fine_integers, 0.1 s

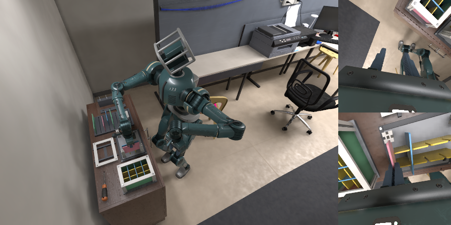R 480 29 922, 0 0 -100, -34 -94 0, 3. L 349 330 1078, 0 0 -100, 0 -100 0, 44. Base. Camera 741 727 1975, -46 -52 -72, -75 67 -1
47957,2942,92216,-30937,5368,15,296,34906,32983,107807,31399,8,30,4376,0,0,0

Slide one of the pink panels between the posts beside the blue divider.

47964,2928,90101,-30934,5358,3,0,34912,32973,107819,31395,3,15,4376,-1,-20,-1
